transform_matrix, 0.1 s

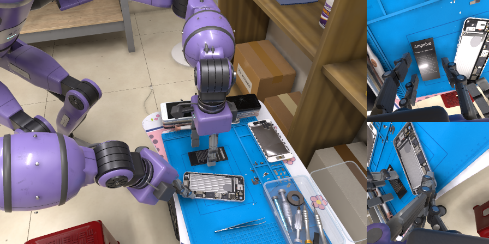R 738 -83 24, 26 52 -82, -23 -79 -57, 0. L 742 48 35, 0 0 -100, 67 -74 0, 60. Camera 958 -427 673, -37 60 -71, 86 51 -1
right matrix: 0.938 -0.226 0.263 0.738 -0.335 -0.789 0.515 -0.083 0.091 -0.572 -0.815 0.024; gripper: 0.000
left matrix: 0.744 0.668 0.000 0.742 0.668 -0.744 0.000 0.048 0.000 0.000 -1.000 0.035; gripper: 0.060

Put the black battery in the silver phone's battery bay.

right matrix: 0.938 -0.226 0.263 0.738 -0.335 -0.789 0.515 -0.083 0.091 -0.571 -0.816 0.023
left matrix: 0.738 0.674 0.000 0.741 0.674 -0.738 0.000 0.049 0.000 0.000 -1.000 0.032
